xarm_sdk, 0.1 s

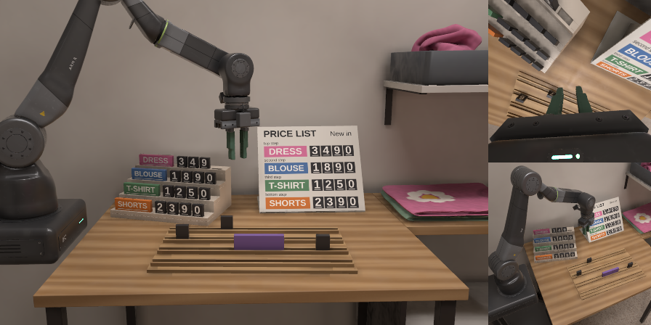R 584 95 984, 0 0 -100, 88 47 0, 24. Base. Camera 572 -1167 1225, 2 98 -20, 100 -3 -1
arm.set_servo_cartesian([584.4, 95.2, 983.8, 179.8, -0.1, 117.9])
arm.set_gripper_position(183)
base.move(0.0, 0.0, 0.0)

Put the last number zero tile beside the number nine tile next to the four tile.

arm.set_servo_cartesian([608.3, 62.2, 977.6, 179.8, -0.2, 100.8])
base.move(-0.1, 0.1, 0.0)
